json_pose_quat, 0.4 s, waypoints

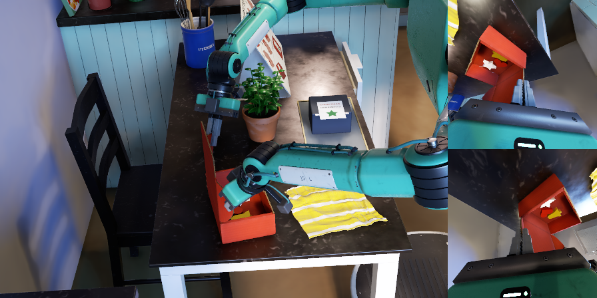R 689 30 145, 22 52 -83, -92 39 0, 2. L 634 301 145, 40 -40 -83, 71 70 0, 2. Base. Camera 559 1400 1043, 6 -83 -56, -100 -2 -8
{"right": {"position": [0.689, 0.030, 0.145], "rotation": [0.246, -0.527, 0.797, 0.162], "gripper": 0.002}, "left": {"position": [0.634, 0.301, 0.145], "rotation": [0.274, 0.368, 0.882, -0.112], "gripper": 0.002}, "base": [0.000, 0.000, 0.000]}

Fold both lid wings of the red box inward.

{"right": {"position": [0.677, 0.036, 0.144], "rotation": [0.268, -0.393, 0.871, 0.119], "gripper": 0.000}, "left": {"position": [0.624, 0.289, 0.145], "rotation": [0.287, 0.226, 0.929, -0.065], "gripper": 0.000}}
